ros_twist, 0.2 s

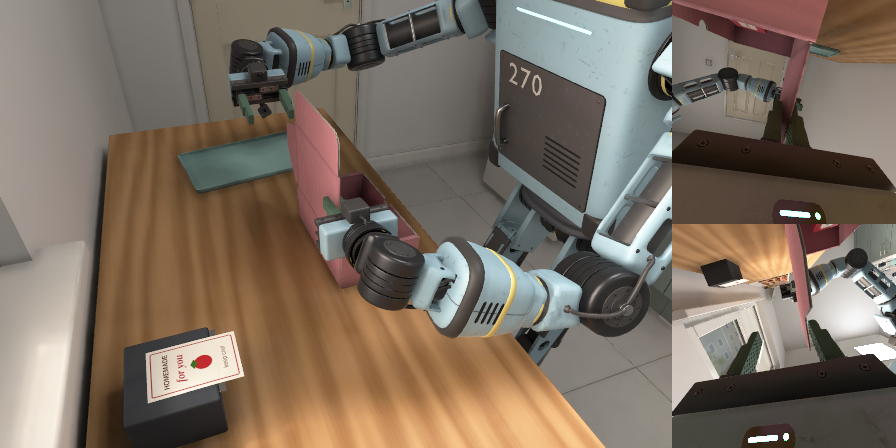R 555 -186 1078, 0 98 -18, -100 0 0, 65. L 511 43 1011, 0 -99 -13, 100 0 -1, 8. Base. Camera 727 626 1434, -28 -75 -60, -94 35 1

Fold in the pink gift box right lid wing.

right_twist: {linear: {x: 0.056, y: -0.029, z: -0.230}, angular: {x: 0.13, y: 0.00, z: 0.00}}
right_gripper: {position: 0.067}
left_twist: {linear: {x: 0.000, y: 0.000, z: 0.000}, angular: {x: 0.00, y: 0.00, z: 0.00}}
left_gripper: {position: 0.000}
cmd_vel: {linear: {x: 0.000, y: 0.000}, angular: {z: 0.00}}
